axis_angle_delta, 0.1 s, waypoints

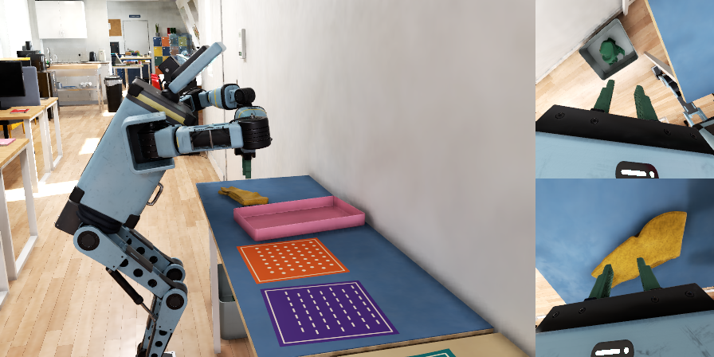R 408 -65 89, -1 -1 -100, 4 -100 1, 43. L 465 299 137, 0 0 -100, -70 -71 0, 36. Base. Camera 104 -1976 589, 19 95 -26, 98 -20 -1

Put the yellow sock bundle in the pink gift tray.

right position: -0.2 -1.0 -2.0; rotation: 0.00 -0.01 1.00 6.0; gripper: 7.0
left position: 0.1 0.0 0.0; rotation: 0.02 0.03 -1.00 0.5
